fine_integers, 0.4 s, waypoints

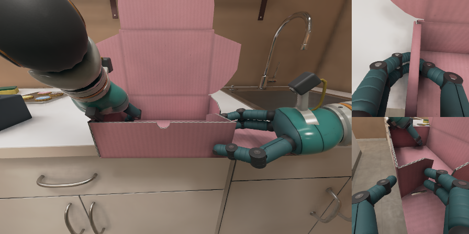R 399 -99 943, 31 90 -30, 95 -29 11, 48, tips 0 -33 146, 12 32 147, -12 32 146. L 507 123 934, 71 5 -70, 1 -100 -6, 3, tips 0 17 144, 12 -3 146, -12 -3 147. Base. Head -3 24. Camera 199 -5 1072, 92 -4 -40, -5 -100 0
39914,-9930,94310,-16503,-13328,-13184,4827,0,-3329,14551,1152,3234,14650,-1151,3184,14645,50680,12250,93353,-28458,138,-11822,292,0,1683,14377,1151,-331,14591,-1152,-307,14673,0,0,0,-468,4129

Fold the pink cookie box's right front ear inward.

39859,-7785,94286,-16443,-13255,-13229,4850,0,-3377,14555,1152,3298,14645,-1151,3195,14638,50827,12632,92134,-28059,157,-12493,26,0,-596,13206,1151,1547,13513,-1151,1875,13395,8,-7,-1,-467,4127
